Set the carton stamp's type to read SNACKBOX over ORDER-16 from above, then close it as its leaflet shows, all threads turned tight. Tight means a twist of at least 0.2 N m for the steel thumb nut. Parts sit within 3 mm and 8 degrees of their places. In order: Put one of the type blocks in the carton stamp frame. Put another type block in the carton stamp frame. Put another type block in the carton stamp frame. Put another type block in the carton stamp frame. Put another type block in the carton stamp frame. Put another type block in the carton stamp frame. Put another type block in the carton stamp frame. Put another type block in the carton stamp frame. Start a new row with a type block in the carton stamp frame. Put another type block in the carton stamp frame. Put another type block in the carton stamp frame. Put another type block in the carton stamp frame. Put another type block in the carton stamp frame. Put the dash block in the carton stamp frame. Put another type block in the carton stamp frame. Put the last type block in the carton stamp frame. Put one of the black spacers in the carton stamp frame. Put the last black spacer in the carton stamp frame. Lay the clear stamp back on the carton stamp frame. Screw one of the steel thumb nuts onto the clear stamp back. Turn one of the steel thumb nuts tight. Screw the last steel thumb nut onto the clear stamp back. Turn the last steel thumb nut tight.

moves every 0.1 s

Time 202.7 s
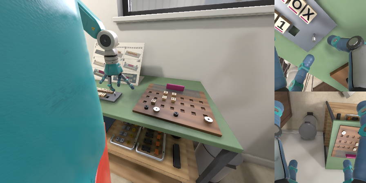C530 R595474255501600500451500587126t500427623i572500623m500572623r428500623e600451191 L476558362502600503533496594034t500524624i596500609m500476623r405500610e422455355 E560530

L552498502
L552499502499501500500
L552499503e541516516
L551498503499501500500
L552497502
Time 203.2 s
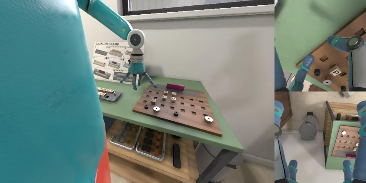C530 R595473255501600500451500587126t500427623i572500623m500572623r428500623e600451191 L504557364501600501535498594034t500524624i595500609m500476623r404500609e443464365 E560530

L552498502500501500500
L552499502500501500500
L551499502499501500500
L549501502499501500500
L543503502
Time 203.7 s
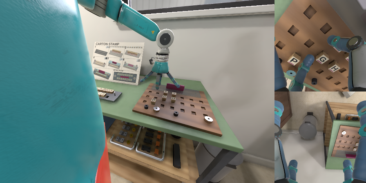C530 R595473255501600500451500587126t500427623i572500623m500572623r428500623e600451191 L531558365500600500537500593034t500524624i595500609m500476623r404500609e466472367 E560530

L529508501500501500500
L515511500
L505508500
hold
L499499500
